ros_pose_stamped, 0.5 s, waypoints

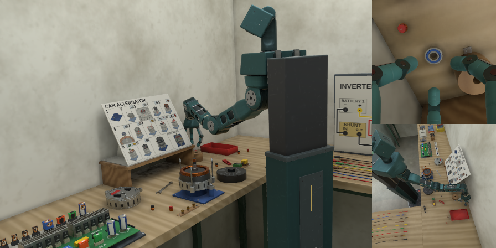R 702 -20 76, 0 0 -100, -89 46 0, 51, tips 0 -34 153, 29 17 153, -29 17 153. Base. Camera -1051 967 552, 86 -47 -18, -49 -87 -6
pose: {position: {x: 0.7018, y: -0.0204, z: 0.0761}, orientation: {x: 0.522, y: -0.853, z: -0.002, w: 0.001}}
gripper: {position: 0.0513}
thumb: {thumb_x: 0.0000, thumb_y: -0.0338, thumb_z: 0.1528}
index: {index_x: 0.0295, index_y: 0.0170, index_z: 0.1527}
middle: {middle_x: -0.0295, middle_y: 0.0170, middle_z: 0.1525}
base: {forward: 0.0000, left: 0.0000, turn_left: 0.000}

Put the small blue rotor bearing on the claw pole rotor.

pose: {position: {x: 0.7024, y: -0.0201, z: 0.0151}, orientation: {x: 0.524, y: -0.852, z: -0.001, w: 0.002}}
gripper: {position: 0.0509}
thumb: {thumb_x: 0.0000, thumb_y: -0.0339, thumb_z: 0.1528}
index: {index_x: 0.0296, index_y: 0.0171, index_z: 0.1526}
middle: {middle_x: -0.0296, middle_y: 0.0171, middle_z: 0.1525}
base: {forward: 0.0000, left: 0.0000, turn_left: 0.001}
